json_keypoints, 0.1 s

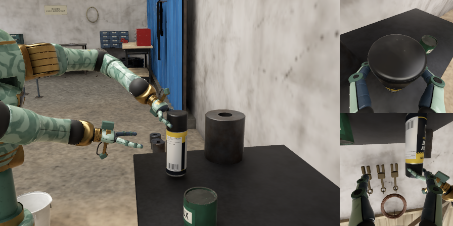R 330 248 166, 60 77 -23, -79 62 0, 83, tips 0 -50 96, 0 49 97. L 361 394 182, 86 0 -51, 0 -100 0, 58, tips 0 35 97, 0 -34 97. Camera 888 -335 478, -58 76 -28, 80 60 -1
{"right": {"points": [257.6, 156.3, 193.4, 370.2, 216.6, 165.9, 288.8, 280.1, 165.8], "thumb": [0.0, -49.6, 96.4], "index": [0.0, 49.0, 96.8]}, "left": {"points": [257.5, 394.5, 243.1, 361.0, 355.3, 182.5, 361.0, 433.5, 182.2], "thumb": [0.0, 35.2, 96.5], "index": [0.0, -33.9, 96.7]}}

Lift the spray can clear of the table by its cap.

{"right": {"points": [257.0, 156.2, 193.6, 369.6, 216.5, 166.1, 288.3, 280.0, 165.8], "thumb": [0.0, -49.5, 96.5], "index": [0.0, 49.0, 96.9]}, "left": {"points": [260.5, 372.9, 262.7, 365.8, 346.7, 202.5, 362.4, 410.3, 202.5], "thumb": [0.0, -0.7, 86.7], "index": [0.0, 15.1, 73.8]}}
